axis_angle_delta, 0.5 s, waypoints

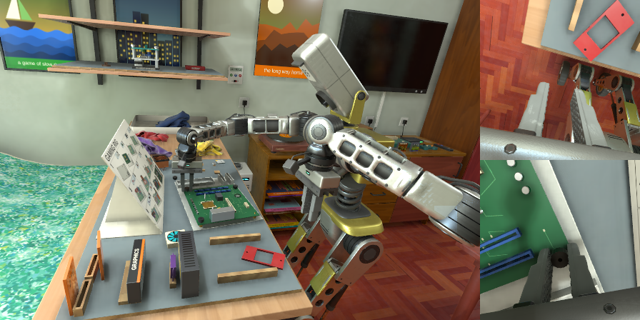R 557 -151 50, 0 0 -100, 100 -4 0, 18. L 288 299 207, 0 0 -100, 6 -100 0, 26. Base. Camera 614 821 558, -24 -90 -36, -97 23 8

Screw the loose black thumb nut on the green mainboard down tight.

right position: 0.0 -0.1 0.0; rotation: 0.00 -0.01 -1.00 16.5; gripper: 3.3
left position: 0.0 0.1 0.0; gripper: 2.5
base: 0.0 0.0 0.0
